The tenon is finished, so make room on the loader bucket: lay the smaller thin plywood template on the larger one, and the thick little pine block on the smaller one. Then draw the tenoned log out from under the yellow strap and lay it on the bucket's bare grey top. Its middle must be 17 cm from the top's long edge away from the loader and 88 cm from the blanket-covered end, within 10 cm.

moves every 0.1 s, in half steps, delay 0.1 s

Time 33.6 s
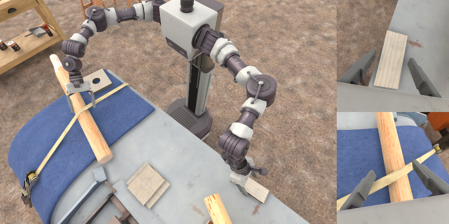C558 R377691373510572431426459447098e396631481 L579710279546582465439500421085e578631350

L502512501
L502504504
hold
hold
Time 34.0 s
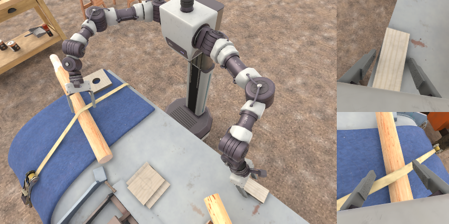C558 R377691373510572431426459447098e396630481 L580714279546582465439500421085e578633350

hold
L501496503500498500464
hold
hold
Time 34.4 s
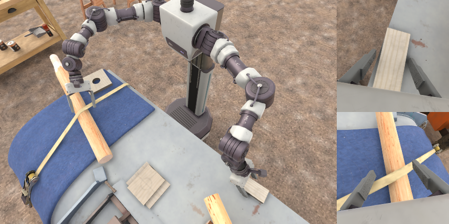C558 R377691373510572431426459447098e396630481 L580714279546582466440500420078e578633349

hold
hold
hold
hold
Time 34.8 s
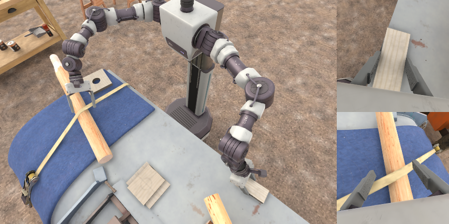C558 R377691373510572431426459447098e396630481 L580714279546582466440500420061e578633349

hold
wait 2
L495476509
L485454514498504499500
L462438524498516499500e510476506
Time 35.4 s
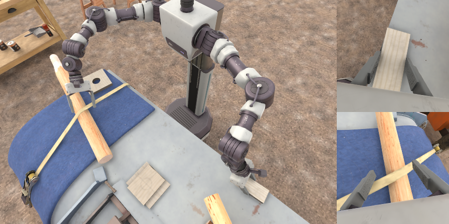C558 R377691373510572431426459447098e396630481 L580713279546582466440500420061e578632350

L444440532500530500500e516462512
L427458536500546500500e526472515
L422480537500554500500
L417496539500558500500
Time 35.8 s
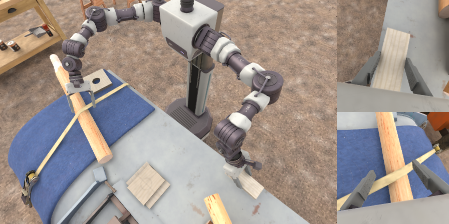C558 R377691373510572431426459447098e396631481 L567702285536581455422500437061e586628353

L416498536502560501500
L415498538502560501500
L410496538500560500500
L404496536500560500500e511522502
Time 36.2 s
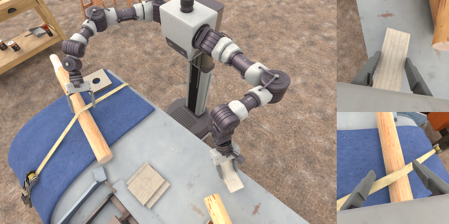C558 R377691373510572431426459447098e396631481 L553702290519582445405500468061e591631356

L396496531500560500500e498514496
L386498523502560501500e485502491
L372500515501560503500e468490483
L364500503501554503500e445484475
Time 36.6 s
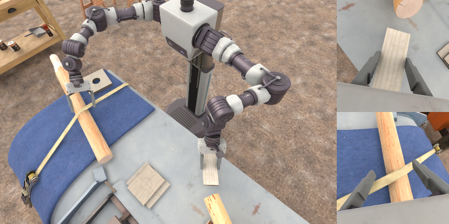C558 R377691373510572431426459447098e396630481 L529702296492582443401501514061e589633355

L356502492500548500500e422480468
L357504478500538500500e402476465
L358506469499532502500
L359504463499530502500
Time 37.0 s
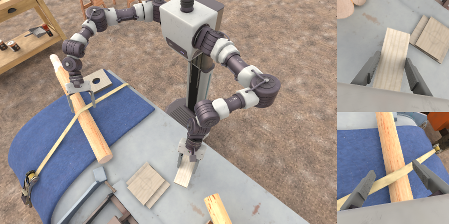C558 R377691373510572431426459447098e396631481 L501703293476582448410501543061e572628348

L361504464499530502500
L364504466499528502500
L372504468499526502500
L395502473499520502500
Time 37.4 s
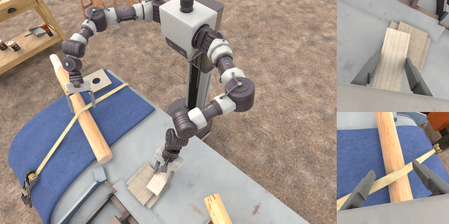C558 R377691373510572431426459447098e396631481 L478704286467582454419500558061e555628345

L427502482499514502500
L465500493
L488498500
hold
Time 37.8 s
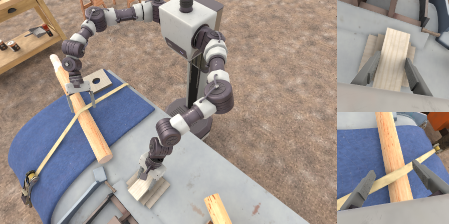C558 R377691373510572431426459447098e396630481 L461705282462582457426500567061e540629345

hold
hold
hold
hold
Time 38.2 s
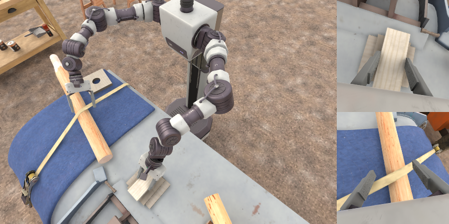C558 R377691373510572431426459447098e396630481 L461705282462582457425500567061e540629345

L501498503
hold
hold
hold
L501506503500502500500
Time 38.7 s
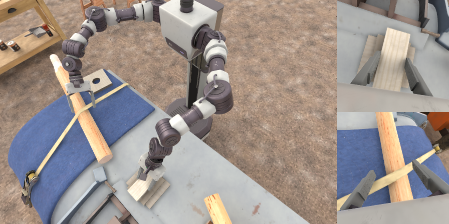C558 R377691373510572431426459447098e396630481 L461705281462582457425500567061e540629345

L501516503e486506501
L502524504
L501522505
L501514505
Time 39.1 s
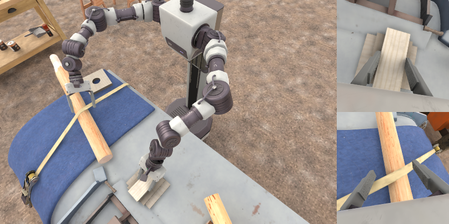C558 R377691373510572431426459447098e396630481 L461710281461582458426500567061e539631345

hold
hold
L502498504501500498531
hold
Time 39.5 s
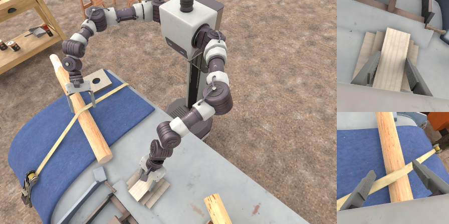C558 R377691373510572431426459447098e396630481 L461710281461582458426500567063e539631345

hold
hold
hold
hold
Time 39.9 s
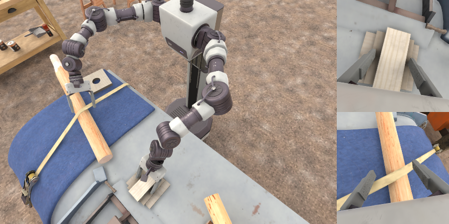C558 R377691373510572431426459447098e396630481 L462710281462582458426500567091e539631345

hold
R502508492
R506520478
R510536464500502500500 L503484506
R510542455 L508466510
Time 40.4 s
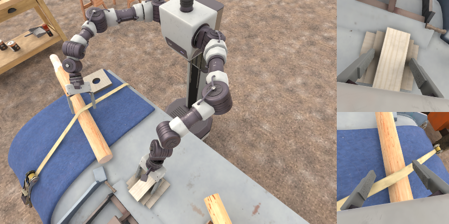C558 R377693371510572431426459447098e397632478 L462710282462582458426500567092e539631345

R508544458 L513438517
R507536465500500500500 L517422522
R505530473 L515422523
R506526478 L514438520
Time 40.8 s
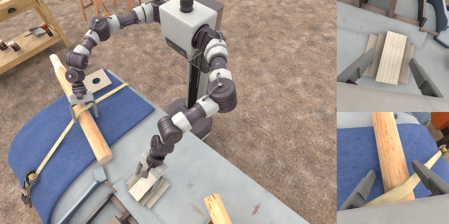C558 R379702361509572431425459447098e401637468 L464701284462582458426500567092e543626345

R504520486 L509464512
L504484505
hold
hold
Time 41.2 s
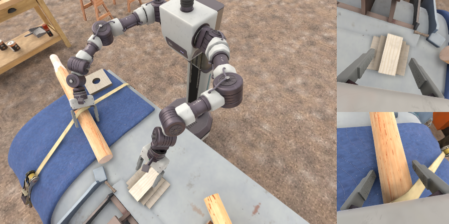C558 R379705358510572431425460447097e405640462 L466692286462582458426500567092e546622346

L499500502
R501504503
R501504503499502502460
R501504503499502502460
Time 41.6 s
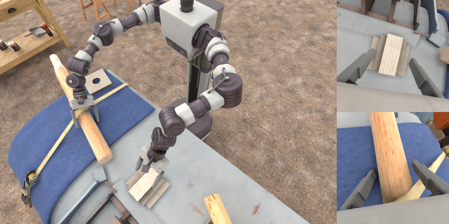C558 R379705358510572431425460447097e405640462 L465692286462582458426500567092e546622346

R501504503499500502460
R499502502499500502464
hold
hold
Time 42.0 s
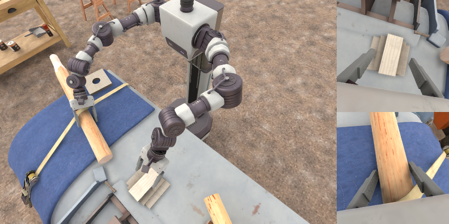C558 R379706357510572431425460447070e405640462 L465692285462582458426500567092e546622346

hold
hold
hold
hold
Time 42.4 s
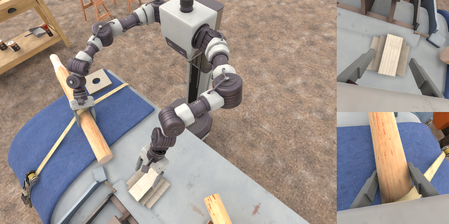C558 R379706357509572431425459447070e405640462 L465692286462582458426500567092e546622346

R521490501500494500500 L509496508503494502506
R541482497500486500500 L518492513509486505500
R569480490500478500500 L528488519514476508500
R584482484499474502500 L536486521518470508500
R592482482499474502500 L541486522520466509500
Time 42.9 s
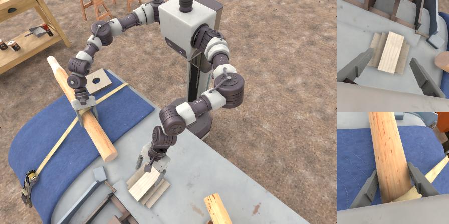C558 R385705357515572432429460442070e405639462 L467691287463583459420494560098e549621346

R594482486497474501500 L539486521520466509500
R593484488497476501500 L538488522518468508500
R592484490497478501500 L537486524521468508500
R591482491497478501500 L537486524520468509500
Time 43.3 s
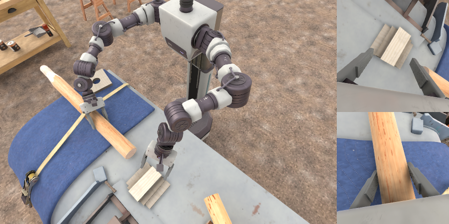C558 R401705354526573436440460431070e407638460 L475689291466586462410482539098e554621346

R591484491497480501500 L535486523520466509500e510492503
R590484489497482501500 L537488524520466509500
R590484486497484501500 L535486523521468508500
R587482479496488500500 L537486524521468508500
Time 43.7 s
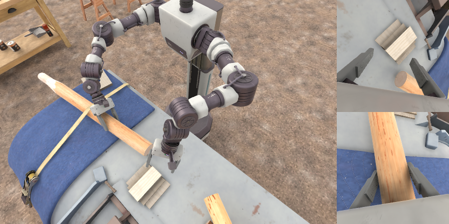C558 R419705352534573440449460423070e409637457 L482687295469589467405471511098e559620347

R585484474496490500500 L537486524520468509500
R588484466 L536486526520466509500
R590484458 L537486524520466509500e514494504
R595484449 L534484525520468509500e513486505
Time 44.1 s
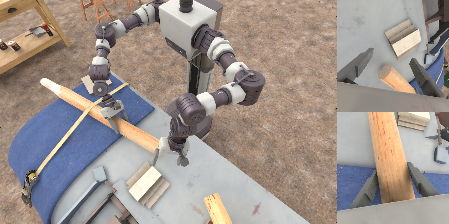C558 R434705347536573442453460421070e414637451 L489684299470592473408465484098e564620348

R600484445 L537486524520468509500e517484507
R605484444 L534486525520468509500e517486507
R604484446 L534486525521466508500
R591488452 L534484525521466508500
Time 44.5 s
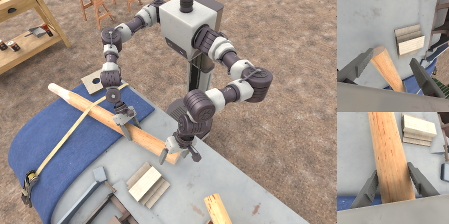C558 R452705336536573442453460421069e427638440 L496682303469593479417463459098e570618350

R575492460 L534486525518468508500e519496507
R553498473 L532484524518468508500e523496509
R537502485 L531484526520468509500e524502507
R522500494 L531484526520468509500e522502506
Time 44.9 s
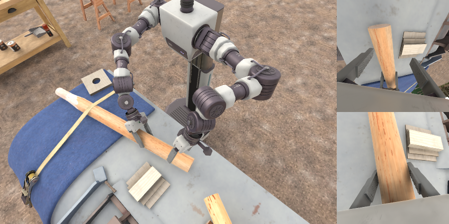C558 R464706329536573442454460421070e435639434 L502680307468593484429465439098e575617351

L531486523520468509500e521498508
L528488519517472507500
L524492514513480505500
L514496508508488502500
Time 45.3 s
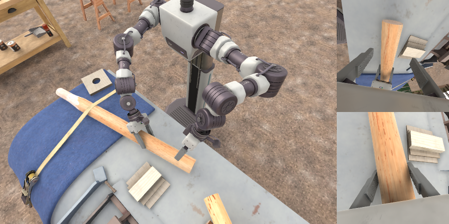C558 R465706329535573442454459421069e437640433 L508677311465593489448471420098e582619354

L504496505
hold
hold
L503498502
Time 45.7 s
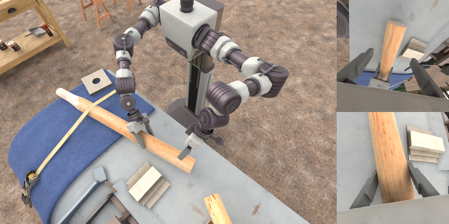C558 R465706329535573442454459421069e437640433 L509677312464593490451472417098e582619354

R515494498498500496534
hold
R513496498498500496500
hold
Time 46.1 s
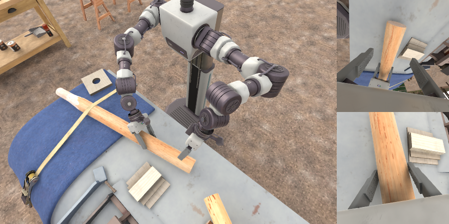C558 R467706328536573442454459421076e438640433 L509677311464593490451472417098e582619354

hold
hold
hold
L502498504
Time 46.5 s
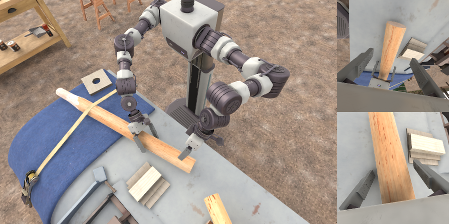C558 R467706328537572441454459421104e437641433 L509677312464593490451472417098e582619354

hold
L502498504
R496490511
R489478522
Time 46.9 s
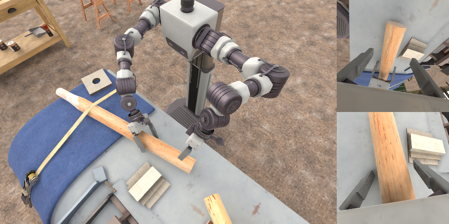C558 R467706328537572441454459421104e437641433 L509677311464593490451472417098e582619354

R476462537
R465448551502500501500
R445448561505504508500 L489498510
R423462568512506514500 L473502521
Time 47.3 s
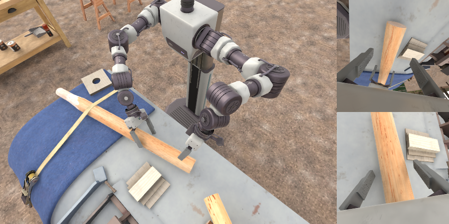C558 R461698335536572441454459421104e426633441 L509677312464593490451472417098e582619354

R402476572518510520500 L446506536
R390486572521512524500 L417512551
R383490572522512525500 L393514562
R379492575524512526500 L383516568e420472485
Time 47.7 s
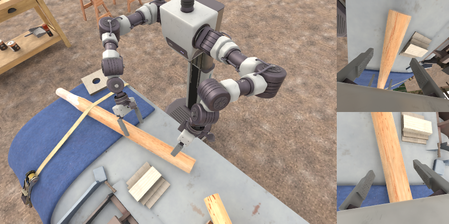C558 R442694348521583448454462420104e420622448 L496679319465593490451472417098e573616351

R381490576523514528500 L382516570e412472487
R383488575523514528500 L384514571e401476490
R387488573523514528500 L385514572e395482493
R390488572522512525500 L387514570e389484499
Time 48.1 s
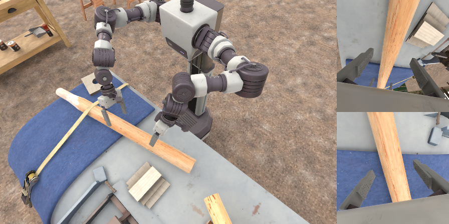C558 R421693360503591459453465419104e419615452 L475682330465593490451472417098e560612350

R405488562519510523500 L385516569e383488505
R428490548513508517500 L382516570e379492512
R459494529508506510500 L385516569e379498519
R481496517 L387514570e380502526
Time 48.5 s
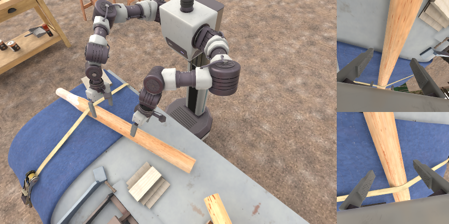C558 R402691372487595471452468418104e420610453 L452686343465593490451472417098e537609350

L404512560e397504529
L427508545
L459504527
L483500513
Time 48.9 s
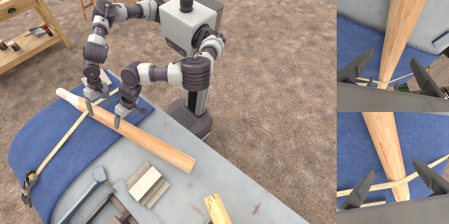C558 R399691373485595473452469418104e420609453 L432689354465593490451473417098e517609356

hold
L503498502
hold
hold
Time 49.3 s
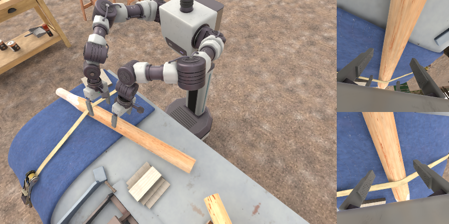C558 R399690373485595473452469418104e420609453 L430689355465593490451472417098e515609357

L500498504
R501500505
hold
hold
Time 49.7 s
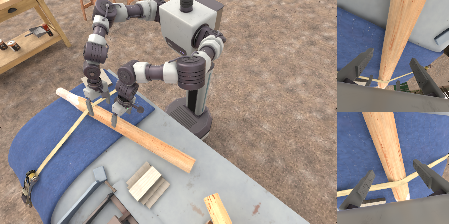C558 R399691373485595473452469418104e420609453 L430689355464593490451472417098e515609357

hold
R488508509502500501500 L498514499500500500495
R475518511 L494532494502500501500
R466534510 L490548494
R465544505499500502500 L485550494
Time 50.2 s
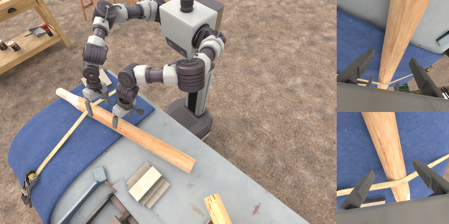C558 R395694374485595474452470418104e419612453 L429695354464593491451473417093e514613355

R474548501 L483548497
R486544496 L483544497
R496538495 L487538499
R498532496 L490532501
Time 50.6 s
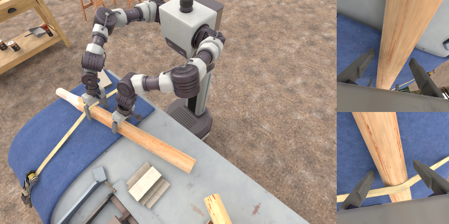C558 R391704373484595474452469418104e418619451 L425704353464593491451473417093e510619355

R499518497 L495518501
hold
hold
R501498505
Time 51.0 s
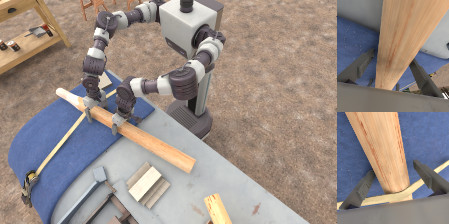C558 R391706372484595474452469418104e419620450 L425707353464593491451473417093e509621355

hold
L501498503500500500462
hold
hold
hold
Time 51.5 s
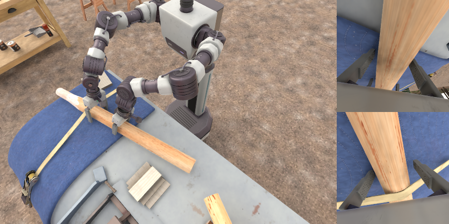C558 R391706372484595474452469418104e419620450 L425707353464593491451473417086e509621355

hold
hold
hold
hold
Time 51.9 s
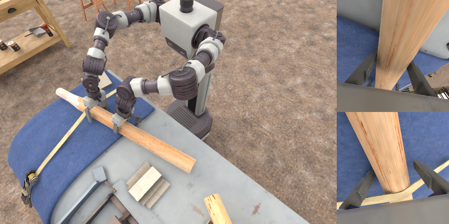C558 R391706372484595474452469418104e418620450 L424707353464593491451473417072e509621355

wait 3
R498498508 L510488499
R492498509 L524480491e516486496
R488498512 L549478476e544482484
R490496513 L573476459
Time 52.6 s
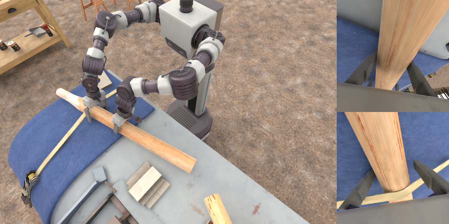C558 R389706373484595474452469418103e418620451 L426706352465593491451473417072e512619354

R494496515 L591478449
R492498514 L597480446
R489498514 L597472446
R486498515 L594472447
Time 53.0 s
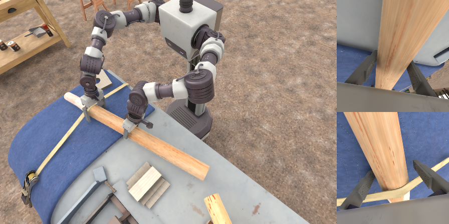C558 R387706374484595474452469418104e416620452 L444705342465593491450474417072e530619348

R485498517 L592478447e590504486
R488498516 L590484451e587506491
R489498514 L590486451e582510495
R489498514 L591484449e580512499
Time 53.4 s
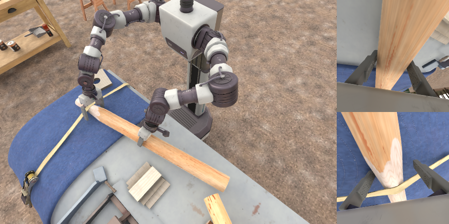C558 R384706376484595474452469418103e415620453 L463704330465593491449474418072e548620346

R485498517 L593486448e578512502
R487498513 L597490446e570514504
L592488450e563512507
L591488449497496501500e558512509
